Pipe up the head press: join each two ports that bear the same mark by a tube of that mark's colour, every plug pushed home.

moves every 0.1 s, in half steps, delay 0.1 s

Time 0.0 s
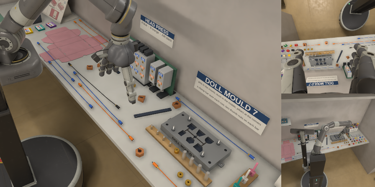C541 R490658447500600500449500586152t500408676i530590678m500590678r470590678e425591522

hold
Ri500503499r500503499
Ri500513494r500513494
Ri500521490r500521490
Ri500528482r500528482
Ri500521485r500521485
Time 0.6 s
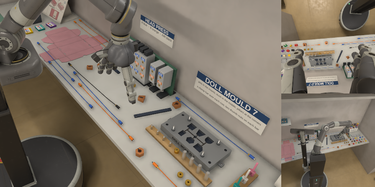C541 R490658447500600500449500586152t500408676i530611668m500590678r470611668e425591522

Ri500512490r500512490
hold
Ri500508494r500508494
Rt500501500i500507494m500499500r500507494
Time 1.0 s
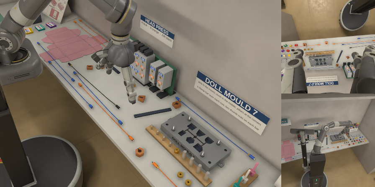C541 R490658447500600500449500586152t500407676i530619662m500590678r470619662e425591522

R490510518500496500500t500509500m500491500
R477524544501488498500t500512500i500503497m500488500r500503497
R467534567503484499500t500511500m500489500
R462536575503482499500t500509499m500490499
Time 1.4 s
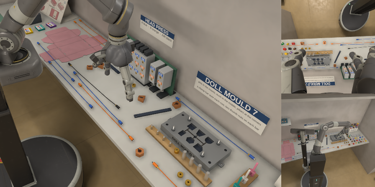C541 R486663455501600501442500582137t500418676i530624657m500579679r470624657e420587528

R462540575503482499500t500508499m500489499
R461542577503482499500t500507500m500489500
R460542579502480501500t500507500m500488500
R462542579502480501500t500507500m500488500
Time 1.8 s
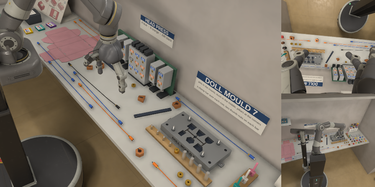C541 R477672472502600502431500572117t500426676i530625657m500566678r470625657e407579537

R462544579504480502500t500507500m500488500
R460544579504480502500t500508500m500488500e440474503
R460542579504480500500t500508500m500488500
R460542579504480500500t500509500m500488495
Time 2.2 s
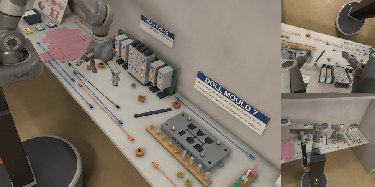C541 R469682490502600505421498561094t500434676i530625657m500552678r470625657e393573538

R460542579504480502500t500510500m500488490
R462542579502482501500t500510499m500487483
R460544579503482499500t500510499m500489486
R458544578504480500500t500509500m500490492
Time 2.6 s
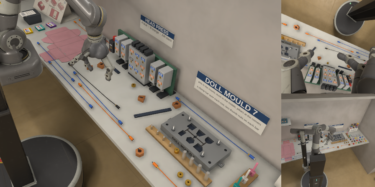C541 R460692508501600507413498548067t500444676i530625657m500535663r470625657e383570536

R460542579504480502500t500511494m500490497
R463542578504480502500t500512489m500488499
R462542579504480500500t500512485m500494499
R460542579504480500500t500513486m500495500
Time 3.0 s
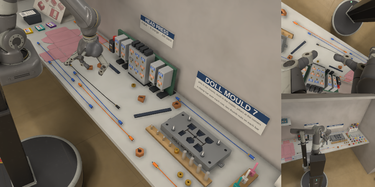C541 R451702525500600509406497534042t500459667i530625657m500523660r470625657e378569535

R460542579504480502500t500510491m500497500
R462544579504480502500t500508496
R462544579504480500500t500506499
R460542579504480500500t500505500
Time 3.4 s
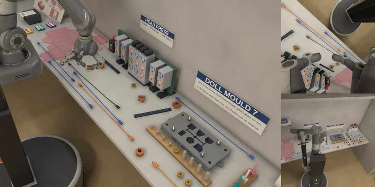C541 R443712543498599511402496519028t500469657i530625657m500521660r470625657e378569539

R458542578504480502500t500507501
R460542579504482502500
R462542579504480500500t500505500
R460542579504480500500t500501499i500499501m500497499r500499501
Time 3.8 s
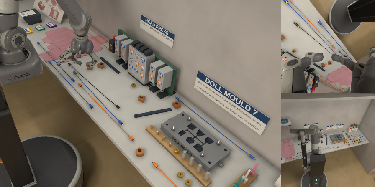C541 R434721560495599512400495504022t500475658i530625657m500520660r470625657e381571547

R460544579504480502500t500505497i500495505m500489495r500495505
R462542579506480502500t500501499i500499501m500497499r500499501
R464542580506480502500t500506498i500495504m500492497r500495504
R462542579504480502500t500500502i500503498m500506503r500503498
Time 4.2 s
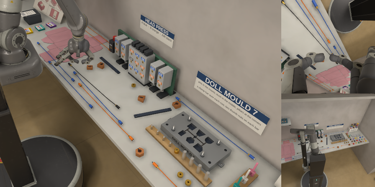C541 R425731578492599513401493489013t500478656i530622660m500514657r470622660e385575559

R461542581504480500500
R461542581506480501500
R464542580506480502500
R464542580504480502500t500499500
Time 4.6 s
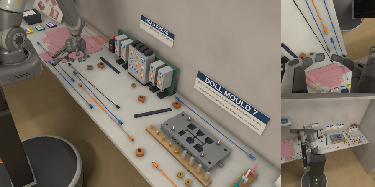C541 R416741595489598513404493474018t500478658i530624657m500519660r470624657e388582571

R463542582504480502500
R460540583504480502500
R461536581505480504500
R462534579505480504500
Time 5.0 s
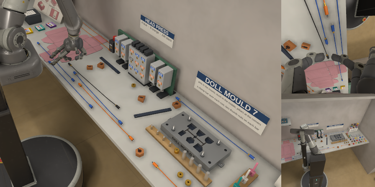C541 R407750613485598513409492459018t500478658i530624657m500520660r470624657e388590584

R463530576504482502500
R465526572504482502500
R470520561504484502500
R478514547502488501500e495520522
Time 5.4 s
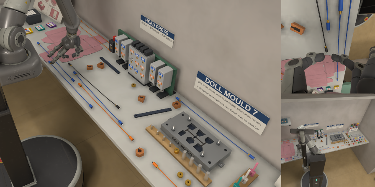C541 R400756628482598512416491447018t500478658i530624657m500520660r470624657e385597593

R487508529502494501500
R495502513502498501500
R499500502
hold
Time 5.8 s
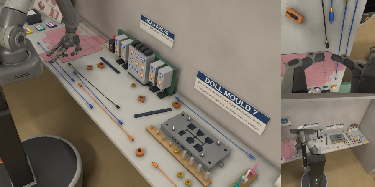C541 R398757632481597512417491444018t500478658i530624657m500520660r470624657e385599595

Rt500501500
R502514496500492500500
R502538494500478500500
R506560492500478500500
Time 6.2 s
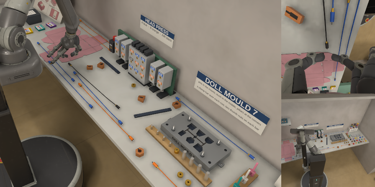C541 R398761632480597511422491438018t500479658i530624657m500520660r470624657e388602597

R506570492500486500500
R506564492
R502548494502498501500
R501530498
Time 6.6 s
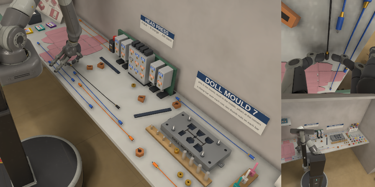C541 R399774630479597510427491433018t500479658i530624657m500520660r470624657e397612601

R502516501501500498500
R500508500
Rt500499501
Rt500498502
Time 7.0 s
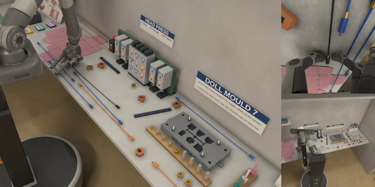C541 R399776630480598510427492433016t500480656i530624657m500520660r470624657e398614602

hold
Rt500497503
R498492499
R496476500t500497503
R494454504
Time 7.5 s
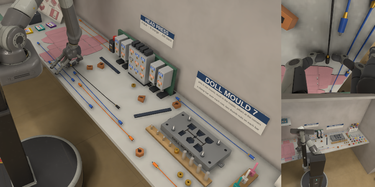C541 R399775630480598510427492433018t500478658i530624657m500520660r470624657e396612601

R493438506t500500499
R496436505t500501499
R496446505
R497466503
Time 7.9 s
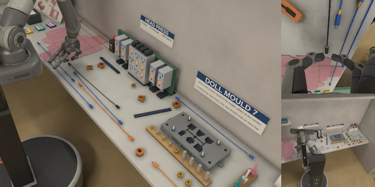C541 R398762632480597510426492433018t500478658i530624657m500520660r470624657e387602597

R497486501
hold
hold
hold
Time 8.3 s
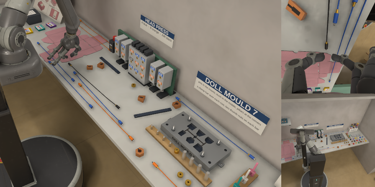C541 R397759632480597510427492433018t500478658i530624657m500520660r470624657e386601596

hold
R499500497499498502500
R499502493499494502500e510500498
R496502490499492502500e510500496
R494504484497488501500e508500497
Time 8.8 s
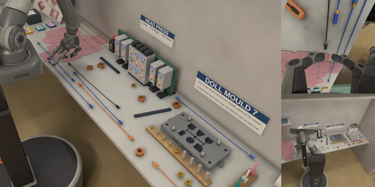C541 R397760630479597509429491430018t500478658i530624657m500520660r470624657e387601596

R489504480497484501500e508500497
R488504477497482503500e510500498
R488504471497478503500e512500497
R487504469497474503500e513502495
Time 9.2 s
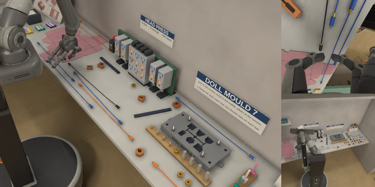C541 R394761625476597503440488421018t500478658i530624657m500520660r470624657e390601595

R484504465496472505500e515502495
R486504461495470507500e515502495
R485504459495466507500e517502496
R485504454495464507500e518502493
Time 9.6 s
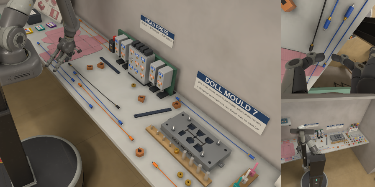C541 R391761617473596494461483410018t500478658i530624657m500520660r470624657e393601594

R485502454497462507500e518502493
R488502451497458507500e521502492
R489500450496456509500e521502492
R489500450496454509500e522504490
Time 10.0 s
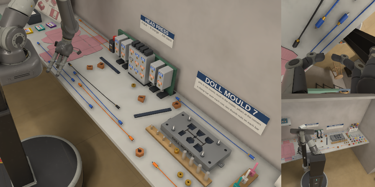C541 R388762606471594483492480402018t500478658i530624657m500520660r470624657e398602592

R492498451498452510500e524502489
R495498450500452511500e524502489
R497498451500450511500e524502489
R500496454500448511500e523504486
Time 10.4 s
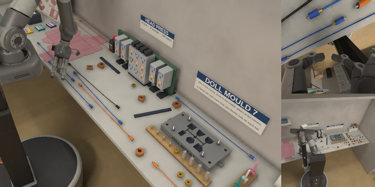C541 R387761595472592472531481407018t500478658i530624657m500520660r470624657e403602589

R505496458500448511500e524502484
R508496460502446510500e524502484
R511496463504446510500e524502484
R514496467504446510500e522502483
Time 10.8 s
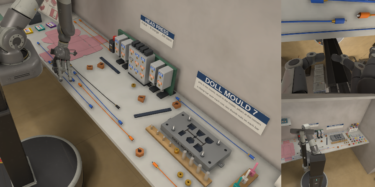C541 R388760586478591464567487427018t500478658i530624657m500520660r470624657e409602585

R516498472502446510500e525504482
R518498477505446509500e523504482
R520498483505446509500e523502482
R521498487506448507500e521502481
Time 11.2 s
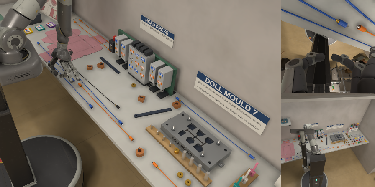C541 R393760580488591460592495461018t500478658i530624657m500520660r470624657e414603581

R522500494508448508500e519502480
R522500499508448506500e519500480
R523498503509450504500e519500482
R523498508509452504500e517500481
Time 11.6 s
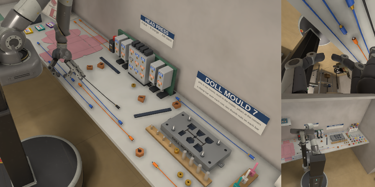C541 R398760580499593463600501500018t500478658i530624657m500520660r470624657e418603576

R522500509507454503500e517502481
R521498513508456501500e517502481
R519498517511458500500e514500482
R517498520509462499500e513500484
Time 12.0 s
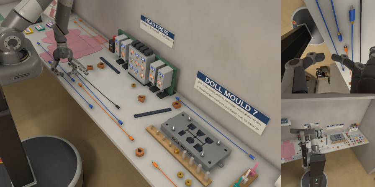C541 R403759583509595471594502534018t500478658i530624657m500520660r470624657e422603572

R515496521509464499500e512500483
R515496521509466499500e510498482
R513496521509468499500e509500484
R511494520507472499500e511500485
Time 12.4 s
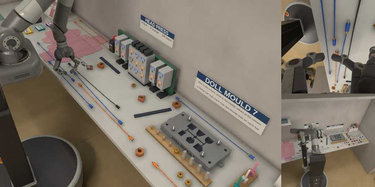C541 R406759588515597481582499557018t500478658i530624657m500520660r470624657e425603568

R510494522508474497500e510500487
R509496519508478497500e507500488
R506496516505480498500e507500490
R505496513505484498500e504500491
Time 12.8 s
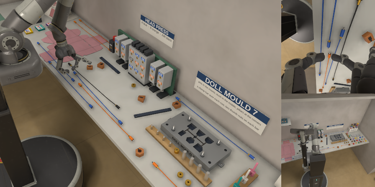C541 R408758593520597489570494571018t500478658i530624657m500520660r470624657e426603566

R503496512504488500500e503498493
R502496510503490499500e502498494
R504498506503494499500e502500496
R501500503e501500498
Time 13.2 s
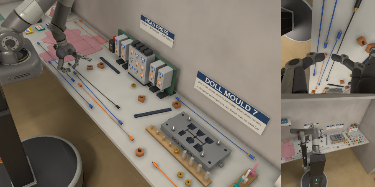C541 R409757595521597493564492576018t500478658i530624657m500520660r470624657e427603564

hold
hold
R496532500500498500500t500499500
R492564503
R491572507
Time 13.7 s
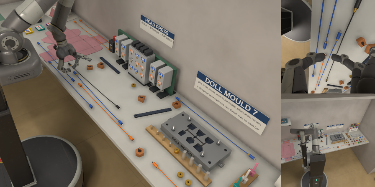C541 R408762595521598493564492577018t500478658i530624657m500520660r470624657e430610569

R493562506
R495548502
R497534501501500498500
R500522500
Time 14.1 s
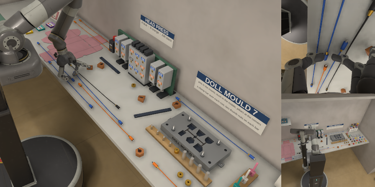C541 R407774596521597493564492577019t500477658i530624657m500520660r470624657e433621576

R500512500
R502508501
hold
hold
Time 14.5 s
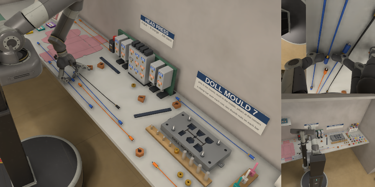C541 R407776596521597493564492577018t500479656i530624657m500520660r470624657e434622577

Rt500502502m500496500
Rt500503502m500495500
hold
Rt500503502m500495500
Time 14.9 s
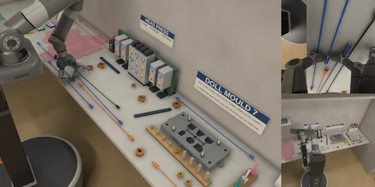C541 R407776596521597492564492577012t500481656i530624657m500516660r470624657e434622577

Rm500495500
Rt500502501m500495500
Rt500503501m500495500
Rt500498501m500499500
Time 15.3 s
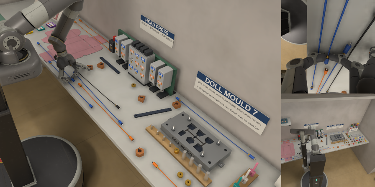C541 R407776596521597493564492577005t500482656i530624657m500511660r470624657e434622577

Rt500507497i500497503m500487492r500497503
Rt500515492i500493506m500475482r500493506
R503504503t500522487m500468473
Rt500521488i500492506m500471478r500492506
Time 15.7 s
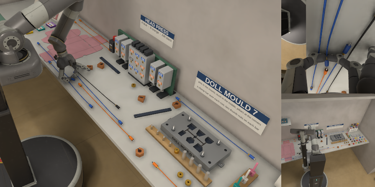C541 R407777596521597493564492577000t500484655i530619662m500506657r470619662e434623577

Rt500519489i500492506m500473480r500492506
Rt500516491i500492506m500475483r500492506
Rt500515492i500492505m500477485r500492505
Ri500492505r500492505
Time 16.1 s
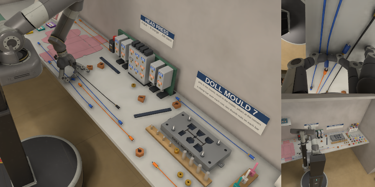C541 R407776596522597493564491577000t500485656i530614666m500506659r470611668e434623577

R502500501t500516492i500492505r500494504
R503486499t500516491i500492505m500476483r500494504
R503466497t500517490i500492505m500475481
R506434496t500517489i500492504m500473480r500497501
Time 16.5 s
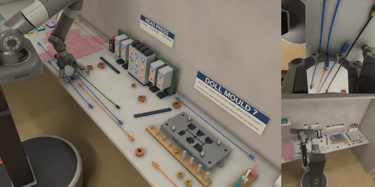C541 R408773596522597493564491576000t500486657i530606671m500507660r470603673e433619575

R509408493t500515491i500492504m500477484r500497501
R517394492t500512494i500491504m500481488r500496502
R522390494t500514492i500493504m500478485r500494503e451398416
R527390494499496502500t500516490m500475482r500494503e442404406
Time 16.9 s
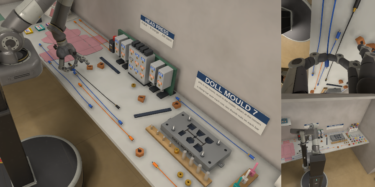C541 R411751595522597494564491577000t500486658i530597675m500507660r470599675e423597560

R534396491500490500500t500519488i500498501m500471478e433412406
R548420490500476500500t500520486m500469475e443436419
R561450489501462498500t500521486m500468474e463462434
R572482489501450498500t500521485i500501499m500467473r500501499e490484448
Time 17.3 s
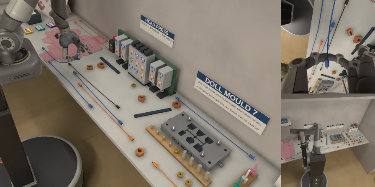C541 R421733593523597498549490587000t500487658i530594676m500507661r470595676e411582542

R577506487502444496500m500467472e511500459
R576516489503442497500t500522484i500501500m500466471
R575520488503442497500
R575520486503442497500m500465470r500499500
